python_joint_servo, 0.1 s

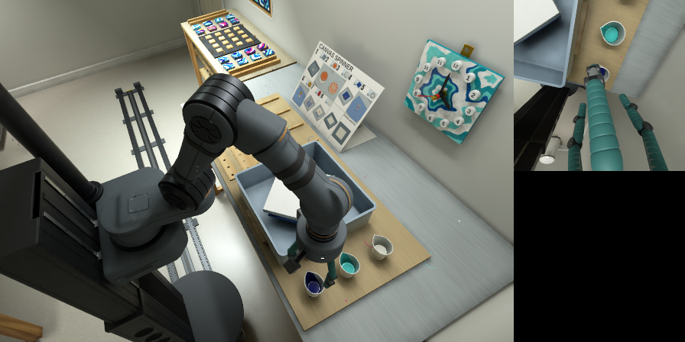R joints 9 41 22 116 -13 48 -123, 425 -270 1010, 0 0 -100, 87 -49 0, 90. Torso joints 827. Base. Camera 233 -487 1737, 20 60 -77, 90 -42 -9
arm.servo_j([0.154, 0.708, 0.392, 2.024, -0.222, 0.845, -2.146])
arm.gripper.move(0.090)
torso.move(0.827)
base.move(0.000, 0.000, 0.000)

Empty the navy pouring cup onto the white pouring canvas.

arm.servo_j([0.150, 0.711, 0.386, 2.032, -0.223, 0.841, -2.143])
base.move(0.000, -0.016, 0.000)
